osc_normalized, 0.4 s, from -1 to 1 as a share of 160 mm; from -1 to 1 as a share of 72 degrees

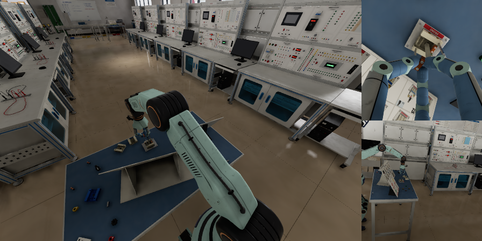R 622 72 130, 0 0 -100, 2 -100 0, 8, tips 0 -13 147, 9 7 145, -9 7 146. Base. Camera 41 164 748, 61 -41 -68, -56 -83 0

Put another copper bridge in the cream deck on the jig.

[-0.007, 0.000, -0.136, 0.006, -0.003, -0.015, 1.00, 0.000, 0.000, 0.000, 0.000, 0.000, 0.000, 0.000, 0.000, 0.000, 0.000, 0.000, 0.000]
